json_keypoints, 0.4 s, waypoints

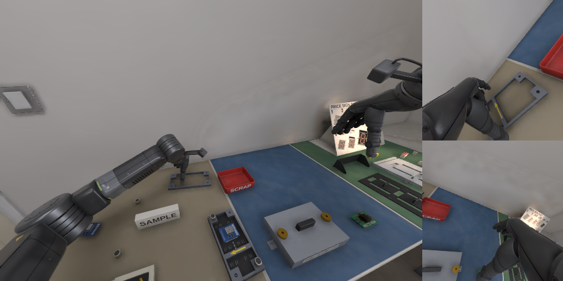R 535 -327 310, 0 0 -100, 100 0 0, 96, tips 15 -12 123, 21 106 124, 4 106 125, -13 107 122, -28 104 102. L 650 180 59, -1 4 -100, -100 -8 0, 72, tips 15 12 123, 15 -106 123, 6 -44 74, -10 -40 66, -21 -40 59. Base. Camera 168 8 497, 87 9 -48, 10 -100 -2
{"right": {"points": [534.9, -326.8, 429.8, 476.6, -326.7, 310.0, 592.6, -326.7, 309.7], "thumb": [15.0, -12.0, 123.1], "index": [21.1, 105.6, 124.2], "middle": [4.0, 106.3, 125.3], "ring": [-12.5, 106.7, 121.6], "little": [-28.1, 104.4, 102.2]}, "left": {"points": [651.0, 175.1, 179.2, 604.6, 176.7, 59.4, 696.2, 184.1, 59.2], "thumb": [15.0, 12.5, 122.9], "index": [14.8, -105.5, 123.4], "middle": [6.4, -43.5, 74.1], "ring": [-9.9, -40.0, 66.0], "little": [-21.4, -39.5, 59.5]}, "base": [0.0, 0.0, 0.000]}

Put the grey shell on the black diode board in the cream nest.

{"right": {"points": [534.8, -327.4, 429.6, 476.6, -327.4, 309.7, 592.6, -327.4, 309.5]}, "left": {"points": [663.3, 162.9, 170.6, 618.3, 153.1, 50.7, 708.2, 171.9, 50.5], "thumb": [15.1, 12.5, 122.6], "index": [14.9, -105.8, 123.0], "middle": [6.5, -43.6, 73.3], "ring": [-9.9, -40.0, 65.9], "little": [-21.6, -38.8, 60.0]}, "base": [-0.1, 0.2, 0.000]}
